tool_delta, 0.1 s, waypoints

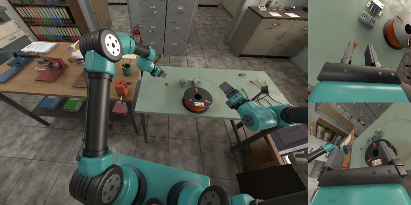R 380 431 407, -14 15 98, 77 64 1, 94. L 70 569 706, 75 63 22, 38 -13 -92, 33. Camera 693, 0 80 60, 100 0 0

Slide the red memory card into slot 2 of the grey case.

L495498513494501508500
